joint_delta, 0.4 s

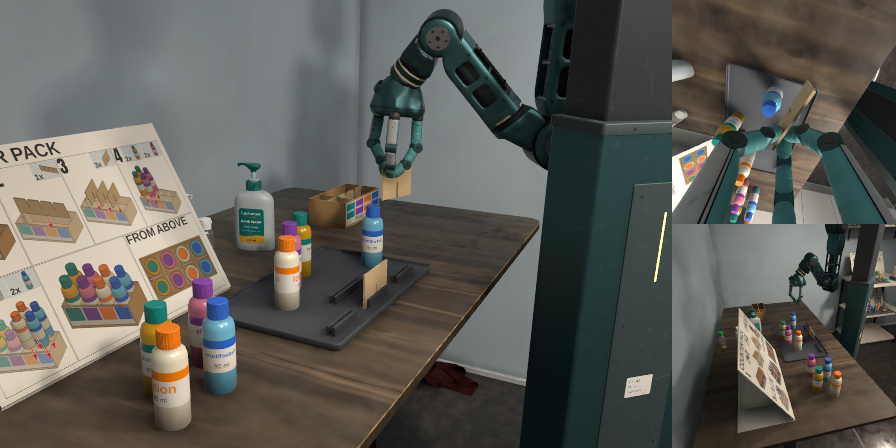R joints -72 -6 144 -22 -102 -148, 190 248 184, -5 9 -99, -86 -51 0, 0, tips 0 -11 153, 6 4 151, -6 4 151. Torso joints 699. Base. Camera -836 677 398, 92 -29 -27, -30 -95 1

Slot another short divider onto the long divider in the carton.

R690569425502510508499t500512493i488493492m512493492 B500500500
